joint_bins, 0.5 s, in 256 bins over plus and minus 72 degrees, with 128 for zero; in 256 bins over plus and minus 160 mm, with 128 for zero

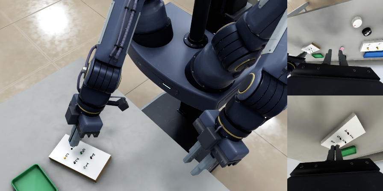R joints -61 60 -36 85 -12 35 66, 545 71 58, 48 -9 -87, 32 95 7, 4. L joints -17 -6 -41 118 1 36 -48, 404 354 154, 50 -16 -85, 29 96 -1, 22. Torso joints 482. Camera 681 494 777, -41 -45 -79, -74 67 0

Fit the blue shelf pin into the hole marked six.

121 134 121 133 122 120 131 0 128 128 128 128 128 128 128 50 128
